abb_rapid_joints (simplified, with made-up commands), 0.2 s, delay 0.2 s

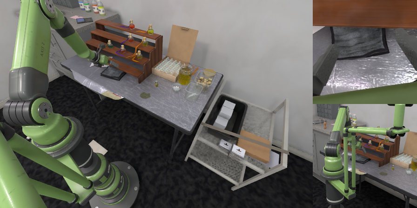R joints -44 51 101 60 -23 146, 452 350 114, 63 23 -74, 40 -92 5, 104. Camera 58 -428 634, 49 44 -75, 67 -75 0
MoveAbsJ [-44.2,51.3,101.0,60.3,-22.6,146.5], v10, fine, tool0;
g_MoveTo 104.0;

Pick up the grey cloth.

MoveAbsJ [-47.3,56.2,95.2,59.2,-26.6,154.8], v150, fine, tool0;
